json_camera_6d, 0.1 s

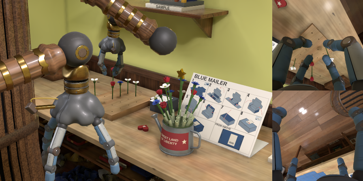R -148 169 969, -2 94 34, 49 -28 82, 195, tips 0 -110 179, 109 0 179, 0 109 179, -109 0 179. L -132 -100 1876, -12 90 42, -64 25 -73, 47, tips 0 34 179, 34 0 178, 0 -33 178, -33 0 179. Camera 816, 2 -94 -34
{"right": {"position": [-0.148, 0.169, 0.969], "rotation": [-0.871, -0.183, 0.456, 0.491, -0.285, 0.823], "gripper": 0.195, "thumb": [0.000, -0.110, 0.179], "index": [0.109, 0.000, 0.179], "middle": [0.000, 0.109, 0.179], "ring": [-0.109, 0.000, 0.179]}, "left": {"position": [-0.132, -0.100, 1.876], "rotation": [0.761, 0.355, -0.542, -0.637, 0.252, -0.729], "gripper": 0.047, "thumb": [0.000, 0.034, 0.179], "index": [0.034, 0.000, 0.178], "middle": [0.000, -0.033, 0.178], "ring": [-0.033, 0.000, 0.179]}}

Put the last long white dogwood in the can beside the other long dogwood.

{"right": {"position": [-0.148, 0.169, 0.969], "rotation": [-0.870, -0.184, 0.457, 0.492, -0.284, 0.823], "gripper": 0.195, "thumb": [0.000, -0.110, 0.179], "index": [0.109, 0.000, 0.179], "middle": [0.000, 0.109, 0.179], "ring": [-0.109, 0.000, 0.179]}, "left": {"position": [-0.161, -0.104, 1.919], "rotation": [0.828, 0.299, -0.475, -0.552, 0.287, -0.783], "gripper": 0.047, "thumb": [0.000, 0.034, 0.179], "index": [0.034, 0.000, 0.178], "middle": [0.000, -0.033, 0.178], "ring": [-0.033, 0.000, 0.179]}}
